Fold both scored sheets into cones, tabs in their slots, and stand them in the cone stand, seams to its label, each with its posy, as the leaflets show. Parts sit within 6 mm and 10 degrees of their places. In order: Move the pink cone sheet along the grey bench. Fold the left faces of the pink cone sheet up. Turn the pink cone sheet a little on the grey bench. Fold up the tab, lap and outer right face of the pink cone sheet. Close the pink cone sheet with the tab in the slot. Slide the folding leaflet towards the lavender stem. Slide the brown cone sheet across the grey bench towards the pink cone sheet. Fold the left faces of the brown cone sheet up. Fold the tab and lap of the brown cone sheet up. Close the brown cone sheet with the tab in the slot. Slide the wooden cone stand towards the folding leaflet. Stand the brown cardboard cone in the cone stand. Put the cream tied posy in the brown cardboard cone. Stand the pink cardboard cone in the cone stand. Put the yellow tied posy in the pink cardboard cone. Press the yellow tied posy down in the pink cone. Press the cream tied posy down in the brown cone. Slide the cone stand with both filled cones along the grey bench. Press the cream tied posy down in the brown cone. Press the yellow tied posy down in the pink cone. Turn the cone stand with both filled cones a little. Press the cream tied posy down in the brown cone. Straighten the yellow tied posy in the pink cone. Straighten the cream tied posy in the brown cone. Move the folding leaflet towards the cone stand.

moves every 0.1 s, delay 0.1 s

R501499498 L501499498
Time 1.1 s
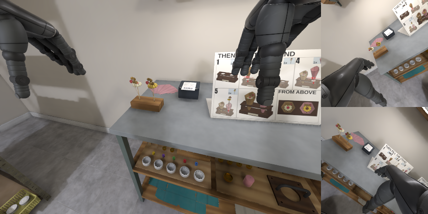C533 R535519297500600499526501597096t515488623i521606624m504606625r487607622l472604602e595498240 L447516308500600500474500403096t515512623i521394624m504394625r487393622l472396602e383502243 E515519

E491500
E469498
E437497
E403495
R501499499 E377494
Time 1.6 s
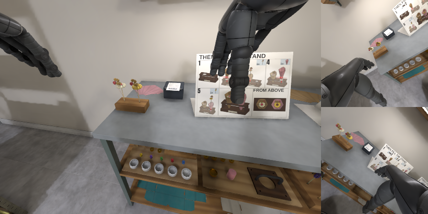C533 R520519303500600499505501600096t515488623i521606624m504606625r487607622l472604602e590498260 L431516295500600500495500400096t515512623i521394624m504394625r487393622l472396602e382502218 E502518

E363493
E362493
R501499499 E373494
E398495
E433497
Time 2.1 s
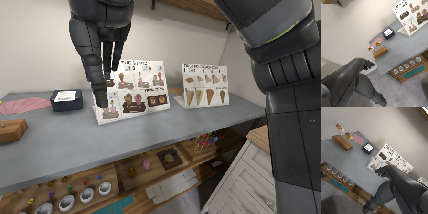C527 R466521298501600499441501580096t515488623i521606624m504606625r487607622l472604602e548500309 L402519236500600500560500420096t515512623i521394624m504394625r487393622l472396602e413504145 E462516

hold
hold
hold
hold
hold
L501498500
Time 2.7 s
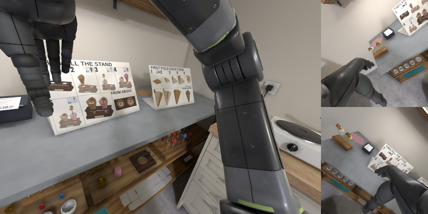C526 R458521293501600500431501573096t515488623i521606624m504606625r487607622l472604602e538501314 L402519224500600500569500428096t515512623i521394624m504394625r487393622l472396602e424505135 E455516

hold
R502497499 L502497499
R503493499e498498501 L503493499e503494498
R503487498e497495502 L503487498e505486497
R503482498501500501500e497489501 L503482498501500501500e507479496
R503479499e499485499 L503479499e507475496
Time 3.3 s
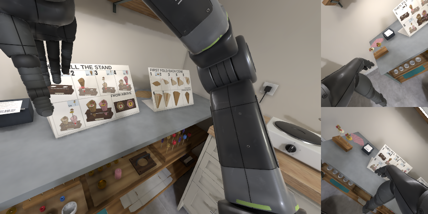C525 R456521295500600500431500572096t515488623i521606624m504606625r487607622l472604602e535503317 L400519225500600500569500428096t515512623i521394624m504394625r487393622l472396602e424504136 E455516

R502475499e499482498 L503475499e508471497
R501471500e499480496 L502471500e508469499
R501473500e500480496 L501473500e507470499
R502476501e502480497 L501475500e506472498
R502479500e502480497 L501478500e505473498
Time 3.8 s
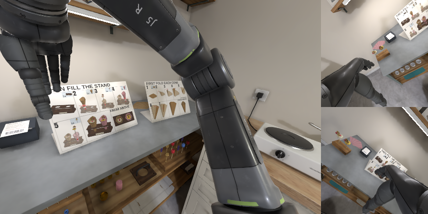C522 R450523301500600500430500572096t515488623i521606624m504606625r487607622l472604602e527508322 L394521231500600501570501428096t515512623i521394624m504394625r487393622l472396602e422504141 E455516

R501478500e502480497 L501477500e505473498
R501477500e502480496 L501477501e504473499
R501477501e502479496 L501476501e504473499
R500478501e502479497 L501477501e504474499
R500478501e501480497 L501478501e504474499
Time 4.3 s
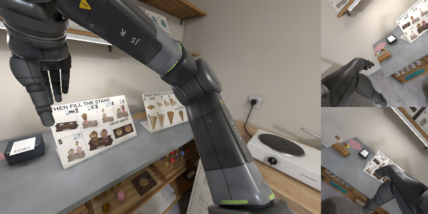C520 R444525306500600500430500572096t515488623i521606624m504606625r487607622l472604602e522511326 L389523236500600501570501429096t515512623i521394624m504394625r487393622l472396602e419504146 E455516

R500478501e501480497 L500479501e503475499
R501477501e502479497 L500477501e503475500
R501479501e502480498 L500478501e503476500
R501480501e501481498 L501479501e503476499
R500479501e501481498 L501479501e502476500
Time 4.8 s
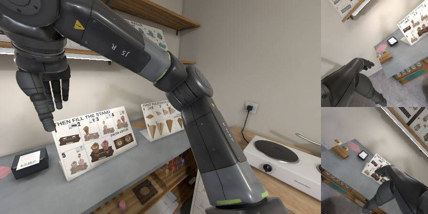C518 R439527311500600500430500571096t515488623i521606624m504606625r487607622l472604602e519513329 L384525240500600501570501429096t515512623i521394624m504394625r487393622l472396602e417504150 E455516

R500477502e500480498 L501477501e502476500
R500477501e501480498 L500477501e501476501
R501479501499500500500e501480499 L500478501e501476501
R501479501e501480499 L500479502e501476501
R500479502e500480499 L501479502e501477501
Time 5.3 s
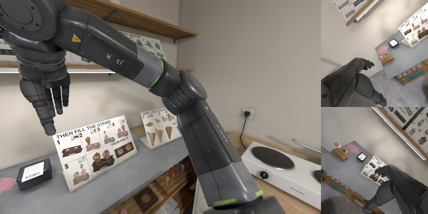C517 R436528314500600500430500571096t515488623i521606624m504606625r487607622l472604602e516515331 L381526243500600501570501429096t515512623i521394624m504394625r487393622l472396602e415504153 E455516

R500479502e499480499 L501479501499500500500e501477501
R500479501e499481499 L501478501e500477501
R501479501e499481500 L500478501e500478501
R501479501e498481500 L500479501e500478500
R501482501e499482502 L500482501e499479498
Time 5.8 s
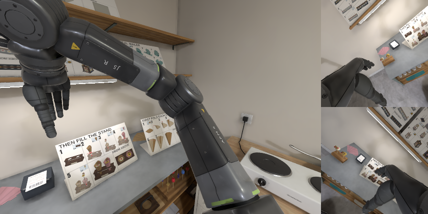C516 R434529316500600500430500571096t515488623i521606624m504606625r487607622l472604602e514516332 L379527245500600500570500429096t515512623i521394624m504394625r487393622l472396602e413503155 E455516

R501487501e499486502 L501487501e498483498
R501493501e499493502 L501492501e499491499
hold
hold
hold
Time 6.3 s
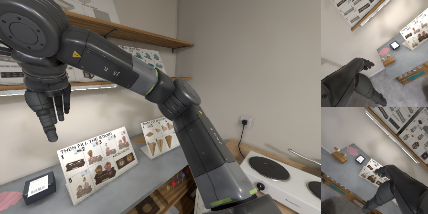C516 R434531316500600500430500571096t515488623i521606624m504606625r487607622l472604602e513518333 L379529246500600500570500429096t515512623i521394624m504394625r487393622l472396602e413504155 E455516

hold
hold
hold
B501503496
B503510488
B505518477
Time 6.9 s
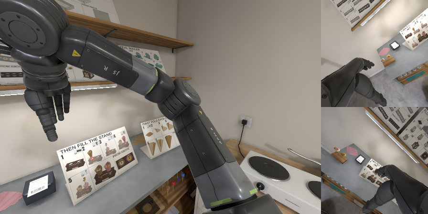C516 R434531316500600500430500571096t515488623i521606624m504606625r487607622l472604602e512518332 L379528246499600500570500429096t515512623i521394624m504394625r487393622l472396602e411504155 E455516

B507527467
B509534459
B512541451
B515546443
B516551437
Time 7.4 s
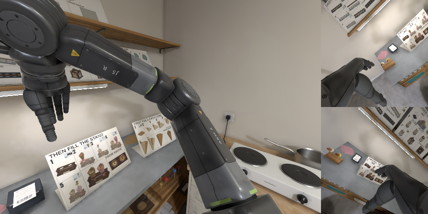C516 R434531316500600500430500571096t515488623i521606624m504606625r487607622l472604602e512518331 L379528245499600500570500429096t515512623i521394624m504394625r487393622l472396602e407504156 E455516

B517553433
B518555430
B519557428
B519558428
B518557430
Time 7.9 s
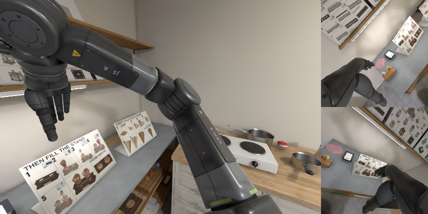C516 R434531316500600500430500571096t515488623i521606624m504606625r487607622l472604602e513518331 L379528246499600500570500429096t515512623i521394624m504394625r487393622l472396602e407504156 E455516

B517553434
B516551436
B514546443
L504498503500500500500 B512541449
B510534457
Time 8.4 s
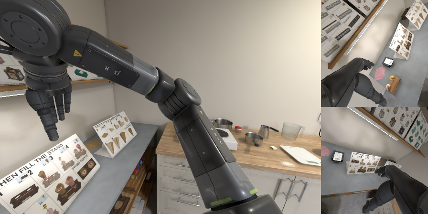C516 R434531317500600500430500571096t515488623i521606624m504606625r487607622l472604602e514518332 L379529246500600500570500429096t515512623i521394624m504394625r487393622l472396602e410504156 E455516

B508526467
B506520476
B503511486
hold
hold
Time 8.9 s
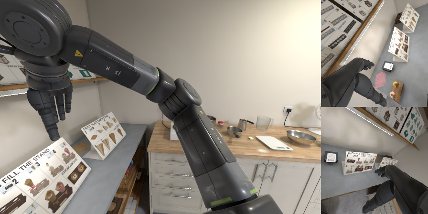C516 R435531317500600500430500571096t515488623i521606624m504606625r487607622l472604602e515518334 L380529246500600500570500429096t515512623i521394624m504394625r487393622l472396602e414504156 E455516

hold
hold
hold
hold
hold
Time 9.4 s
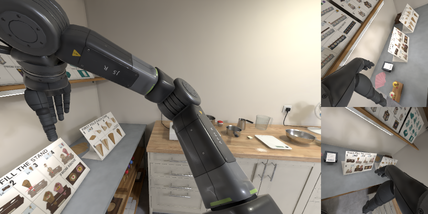C516 R434531316500600500430500571096t515488623i521606624m504606625r487607622l472604602e513518333 L379528245500600500570500429096t515512623i521394624m504394625r487393622l472396602e412504155 E455516

hold
hold
hold
E511503
E535511
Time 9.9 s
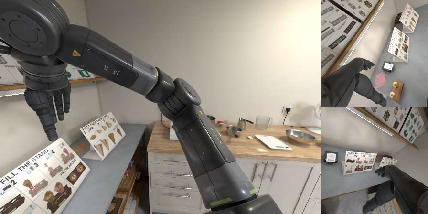C516 R434531316500600500430500572096t515488623i521606624m504606625r487607622l472604602e513518333 L379528246500600500570500429096t515512623i521394624m504394625r487393622l472396602e412504155 E455516

E566521
E598532
E625541
E642547
E650549
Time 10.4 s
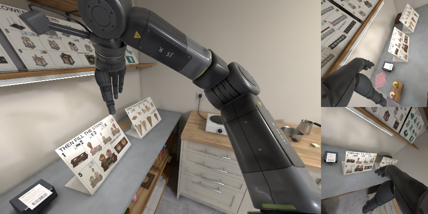C524 R480527336500600500468500595096t515488623i521606624m504606625r487607622l472604602e558514317 L399525296500600500532500405096t515512623i521394624m504394625r487393622l472396602e390501200 E481524

E647548
E632543
E607535
E575524
hold
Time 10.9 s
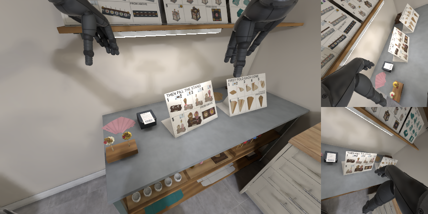C538 R557522323500600500539500592096t515488623i521606624m504606625r487607622l472604602e603509257 L471519347500600500461500408096t515512623i521394624m504394625r487393622l472396602e400495281 E522538

hold
hold
hold
hold
hold
hold
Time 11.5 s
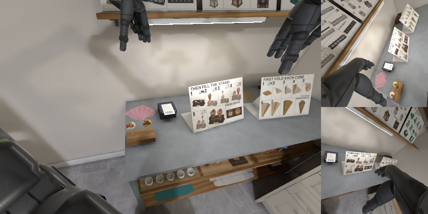C540 R566521317500600500548500588096t515488623i521606624m504606625r487607622l472604602e606508246 L483519349500600500452500412096t515512623i521394624m504394625r487393622l472396602e406494291 E528540

Lt502499500i500499499
Lt527482502i501494497m500494499r500498500
Lt554452492i503477488m500480496r499489496l498497498
Lt556425473i504470481m500466488r497476488l495493495
Lt523413456i504474480m500467484r496472483l491486489
Lt488429459m500480486l491484486
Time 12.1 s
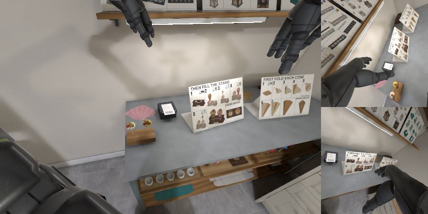C540 R566521317500600500548500588096t515488623i521606624m504606625r487607622l472604602e606508247 L483519349500600500452500412060t580437599i525365606m504360614r485370611l467390599e406494290 E528540

Lt478460476m500490491r498490492l493489489
Lt483484492i501496495m500492492r499492492l497496495
Lt491495499l499500499
Lt496498499e499503504
Li500499499l499497496e497510512
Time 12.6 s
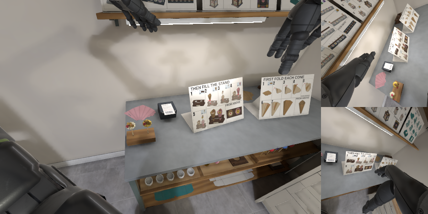C540 R566521317500600500548500588096t515488623i521606624m504606625r487607622l472604602e606508247 L483519349500600500452500412030t556396575i527357597m504346602r483356598l461382591e406495291 E528540

Le496515520
Le496518523
Le497518522
Ll499496495e499518522
Le501517521
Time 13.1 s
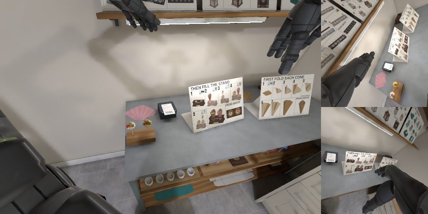C540 R566521317500600500548500588096t515488623i521606624m504606625r487607622l472604602e606508246 L483519349500600500452500412030t555396574i527357597m504346602r483356598l461380589e404503301 E528540

Le502516520
Le503516519
Le504515518
Le503512514
hold
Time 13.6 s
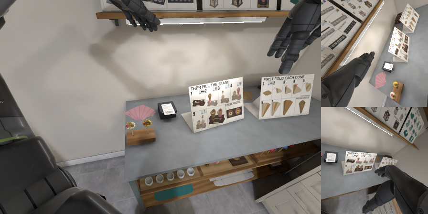C540 R566521317500600500548500588096t515488623i521606624m504606625r487607622l472604602e606508246 L483519349500600500453500412030t555396574i527357597m504346602r483356598l460379588e406511310 E528540

hold
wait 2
L500499499
L498499500500499500500
L495500502500498500500
L491500503500496500500
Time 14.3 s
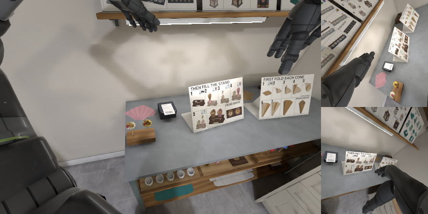C540 R566521317500600500548500588096t515488623i521606624m504606625r487607622l472604602e606508246 L482519350500600500453500412030t555396574i527357597m504346602r483356598l460379588e405512311 E528540

L487501505500495500500e493502495
L484502506501494500500e491502492
L481502507501493500500e489503491
L477503509500491499500e488504491
L474504510500491499500e487505490
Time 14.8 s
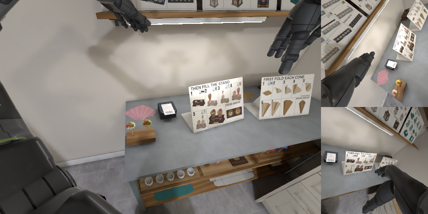C540 R566521317500600500548500588096t515488623i521606624m504606625r487607622l472604602e606508246 L474520354501600500463501407030t555396574i527357597m504346602r483356598l460379588e401513307 E528540

L472507510500490499500e486507489
L469509511499489499500e485509489
L467511511499488499500e485510489
L466513511498488498500l500501500e484512489
L465516510498489498500e484515489
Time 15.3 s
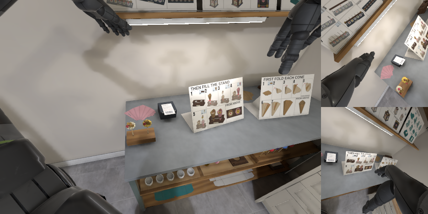C540 R566521317500600500548500588096t515488623i521606624m504606625r487607622l472604602e606508246 L458525360504600499481500402030t555396574i527357597m504346602r483355598l460379588e393518302 E528540

L464519510497489498500e484517489
L464523509497489498500l499496495e484519490
L466527509496489497500e485521491
L469530508496489497500e486524493
L473534508495490497500e488525495
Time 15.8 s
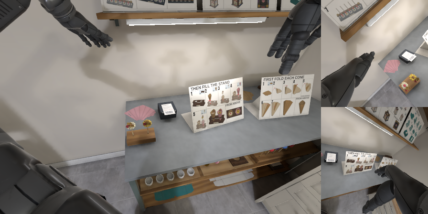C540 R566521317500600500548500588096t515488623i521606624m504606625r487607622l472604602e606509246 L440537366510599494500494400030t555396574i527357597m504346602r483355598l461380589e385529297 E528540

L478535507494492497500e490525497
L483539507494493497500e492526499
L488541506494494497500e495527502
L494542506493495498500e497526504
L501542506493497498500
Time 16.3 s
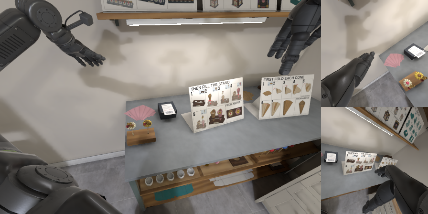C540 R567521317500600500548500588096t515488623i521606624m504606625r487607622l472604602e606509246 L431557369517597486513483402030t555396574i527357597m504346602r483355598l460379588e382542297 E528540

L507541505494499499500e501525510
L513541505494500499500e504525512
L518538505494501500500e507524514
Re499498501 L522536504495502501500e509520516
Re499499500 L526533503496504502500e511516517
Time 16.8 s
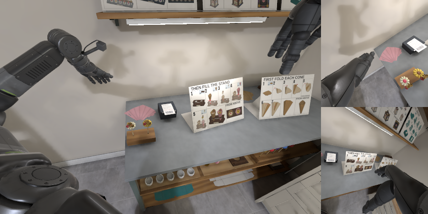C540 R567521317500600500548500588096t515488623i521606624m504606625r487607622l472604602e606508246 L436578372519595475513472405030t555396574i527357597m504346602r483355598l460379588e385555304 E528540

L529529503497505502500e512514518
L531526502497505503500e514512519
L531523501498505504500e516508520
L531520501499506505500e516504519
L530516500500507506500e515499518
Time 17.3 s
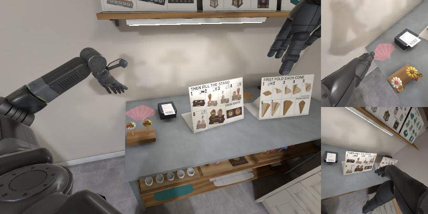C540 R567521317500600500548500588096t515488623i521606624m504606625r487607622l472604602e606508246 L451593373512594468507467406030t555396574i527357597m504346602r483355598l460379588e392560314 E528540

L529513500501507506500e518497519
L527510500501506507500e516495517
L524508499502506507500e518494517
L522506500503506507500e515493514
L519505500503505507500e516491514
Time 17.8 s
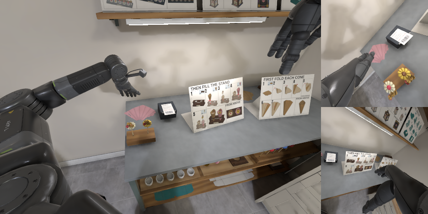C540 R566521317500600500548500588096t515488623i521606624m504606625r487607622l472604602e606508246 L463599374497595469500469405030t555396574i527357597m504346602r483355598l460379588e401557322 E528540

L516502500503505507500e514488512
L514501500504504507500e513489511
L512499500504504507500e512491510
Re500500500 L509499500504504507500e511490507
L507498501503503506500e510488506
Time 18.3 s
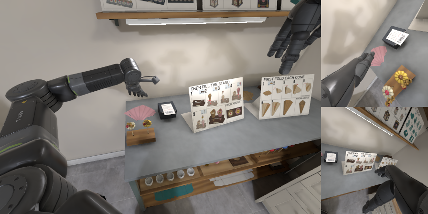C540 R566521317500600500548500588096t515488623i521606624m504606625r487607622l472604602e606508246 L470601375483595476496475403030t555396574i527357597m504346602r483355598l460379588e407552327 E528540

L505498501503502505500l500501500e508491505
L504497501503502504500e507494504
L503497500503502504500e506492503
L503498500l499496495
L502497499501501502500
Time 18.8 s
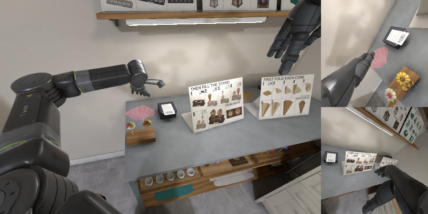C540 R566521317500600500548500588096t515488623i521606624m504606625r487607622l472604602e606508246 L472600376474595481494479402030t555396574i527357597m504346602r483355598l461382591e410548329 E528540

L501498499
hold
hold
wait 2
L501498497
hold
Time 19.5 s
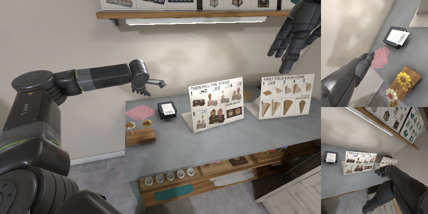C540 R566521317500600500548500588096t515488623i521606624m504606625r487607622l472604602e606508246 L472599376473595482494479402030t555396574i527357597m504346602r483355598l460379588e411547329 E528540

hold
hold
L497508506
L494520515l500498497
L491531523
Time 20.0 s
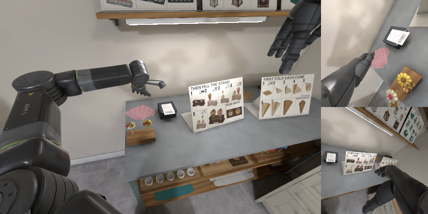C540 R566521317500600500548500588096t515488623i521606624m504606625r487607622l472604602e605508246 L471603379473594482494479402030t555396574i527357597m504346602r483355598l460379588e411549329 E528540

L490536527501500500500e506509504
L488540530
L488541531
L488543531
L488543531
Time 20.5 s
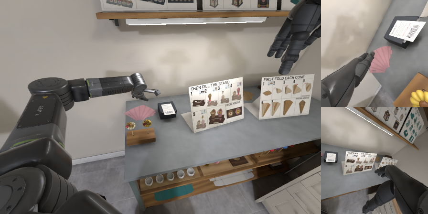C540 R566521317500600500548500588096t515488623i521606624m504606625r487607622l472604602e606508246 L465624395473594481494479402030t555396574i527357597m504346602r483355598l461380588e415556332 E528540

L489543530
L490542527
L493540519e518518506
L496536511502500500500e516515505
L499529505
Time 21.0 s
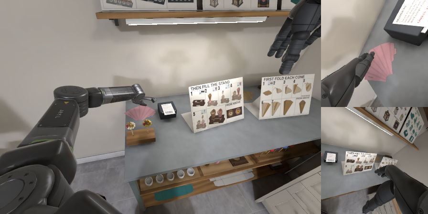C540 R566521317500600500548500588096t515488623i521606624m504606625r487607622l472604602e606508245 L461645406473594482494479402030t555396574i527357597m504346602r483355598l461380588e425564335 E528540

L500521501
L500512499
hold
hold
hold
L500504498
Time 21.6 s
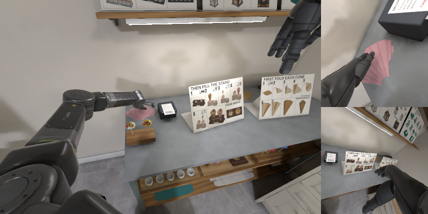C540 R566521317500600500548500588096t515488623i521606624m504606625r487607622l472604602e606508246 L461651407473595483494480402030t555396574i527357597m504346602r483355598l461379588e427568335 E528540

L500509498
L501511498
L501510498
L501511498
L500510499
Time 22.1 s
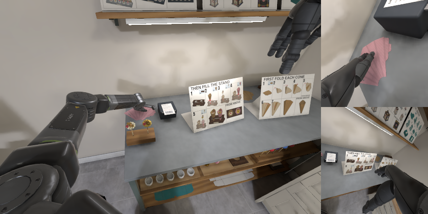C540 R566521317500600500548500588096t515488623i521606624m504606625r487607622l472604602e605508246 L461657407473595483494481402030t555396574i526356596m503345601r483355598l461379588e428570335 E528540

L499508498m502501501
L499506498498501501500
hold
Li502502503m503503504
Li502503503m504504504
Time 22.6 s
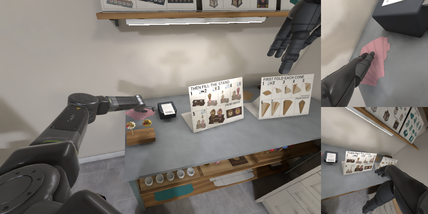C540 R566521317500600500548500588096t515488623i521606624m504606625r487607622l472604602e605508247 L461658408473595486493483402032t555396574i525355595m502344599r483355598l461379588e428571336 E528540

L493502496i503503504m504504505
L482498493i503503503m504504505
L472496490i502503504
L468497489m501505505
L468499489i499503503
